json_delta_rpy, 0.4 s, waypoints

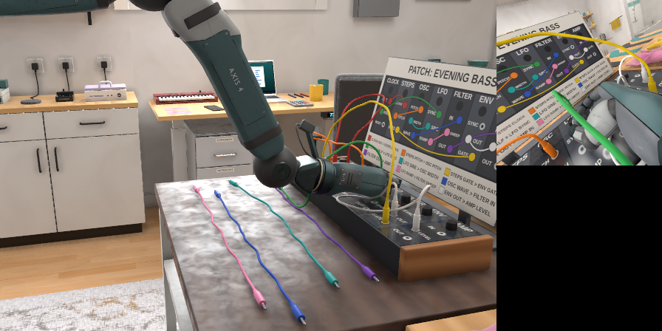R 756 -283 890, 90 23 -37, 24 -97 0, 0, tips 19 37 107, 19 55 109, 7 45 62. Camera -10 -821 1188, 61 75 -28, 78 -63 -1

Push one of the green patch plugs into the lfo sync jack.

{"arm": {"position": {"x": -1.4, "y": 0.9, "z": -8.0}, "rotation": {"roll": 0.1, "pitch": 0.1, "yaw": -0.1}, "grip": 0.01, "thumb": {"thumb_x": 2.0, "thumb_y": 22.0, "thumb_z": -15.0}, "index": {"index_x": 5.0, "index_y": -21.0, "index_z": -16.0}, "middle": {"middle_x": 0.0, "middle_y": 0.0, "middle_z": -0.1}}}
